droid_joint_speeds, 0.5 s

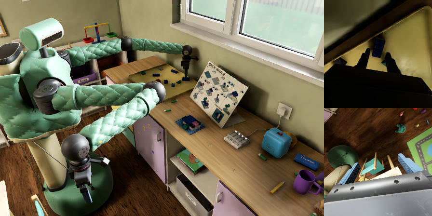R joints 94 13 78 123 81 97 43, 259 -764 959, 0 0 -100, 0 -100 0, 110. L joints 88 33 -93 59 90 -85 4, 1015 317 781, 0 0 -100, -38 -92 0, 44. Torso joints 511. Camera 420 -1374 1712, 18 79 -58, 97 -24 -3

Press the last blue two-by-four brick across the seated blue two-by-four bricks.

[0.00, 0.00, 0.00, 0.00, 0.00, 0.00, 0.00, 0.00, -0.06, -0.01, 0.01, -0.03, -0.03, 0.05, -0.01, 0.60, 0.000]
